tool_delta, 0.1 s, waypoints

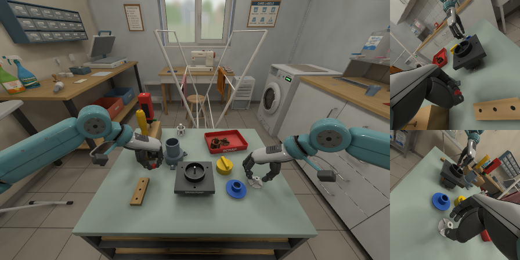R 207 388 288, 0 100 0, -91 0 42, 28, tips 15 26 124, 24 69 125, 7 68 125. L -141 371 319, 0 100 0, -91 0 -42, 2, tips 16 -35 124, 17 -58 125, 6 -45 62. Base. Head 0 35. Camera 1284, 0 57 82, 100 0 0

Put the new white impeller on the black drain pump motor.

R500500508500500500490t500505500i500496500m500494500 L501500500500500500498t502485495i501514495m500500501 B500500500 E499501
